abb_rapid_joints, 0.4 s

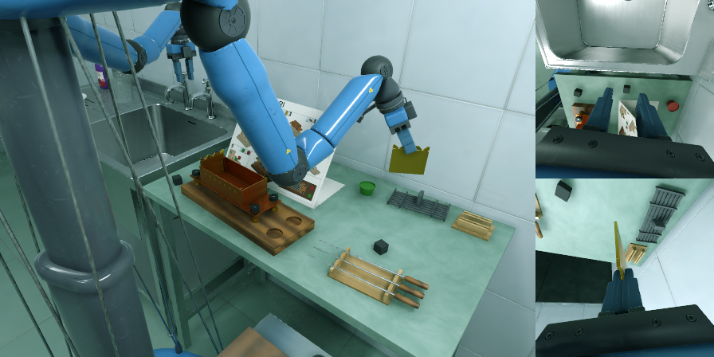R joints 35 20 109 -22 -106 36, 451 -570 262, 9 -49 -87, 99 16 1, 4. L joints 4 56 55 4 -113 -122, 703 243 301, -3 -6 -100, 87 -49 0, 36. Torso joints 830. Base. Camera -522 -521 704, 81 29 -51, 34 -94 0
T_ROB_R: MoveAbsJ [34.8,19.7,109.2,-21.7,-105.6,35.9], vmax, fine, tool0;
T_ROB_R: g_MoveTo 3.7;
T_ROB_L: MoveAbsJ [3.7,56.3,55.0,3.5,-113.4,-121.9], vmax, fine, tool0;
T_ROB_L: g_MoveTo 36.1;
Set_torso [830.1];
Set_base [0.0,0.0,0.0];

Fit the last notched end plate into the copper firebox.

T_ROB_R: MoveAbsJ [27.1,6.9,124.9,-19.6,-107.3,30.9], vmax, fine, tool0;
T_ROB_R: g_MoveTo 0.0;
T_ROB_L: MoveAbsJ [3.7,56.2,55.1,3.5,-113.4,-121.9], vmax, fine, tool0;
Set_base [-0.1,0.0,0.0];
